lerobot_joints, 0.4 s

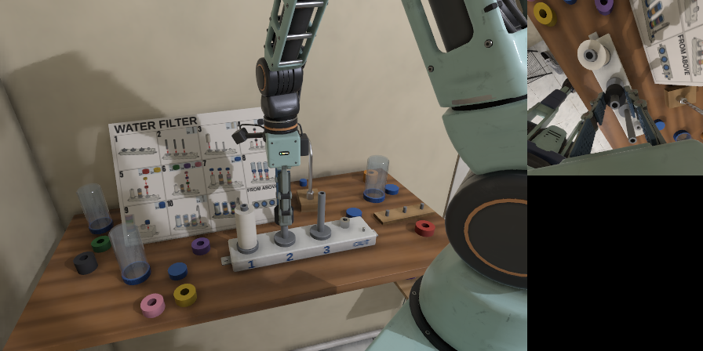R joints -7 22 -21 122 13 38 -73, 416 -77 973, -1 0 -100, 77 -63 -1, 41. Torso joints 414. Base. Camera 0 335 1367, 67 -58 -47, -68 -74 -5
{"j1.pos": -7.4, "j2.pos": 22.1, "j3.pos": -21.3, "j4.pos": 122.5, "j5.pos": 12.5, "j6.pos": 38.0, "j7.pos": -73.3, "grip.pos": 29, "t1.pos": 414.2, "forward.pos": 0.0, "left.pos": 0.0, "turn_left.pos": 0.0}

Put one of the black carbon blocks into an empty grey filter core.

{"j1.pos": -5.9, "j2.pos": 27.9, "j3.pos": -19.9, "j4.pos": 123.7, "j5.pos": 17.6, "j6.pos": 31.2, "j7.pos": -77.7, "grip.pos": 22, "t1.pos": 414.7, "forward.pos": -0.1, "left.pos": -0.1, "turn_left.pos": 0.0}
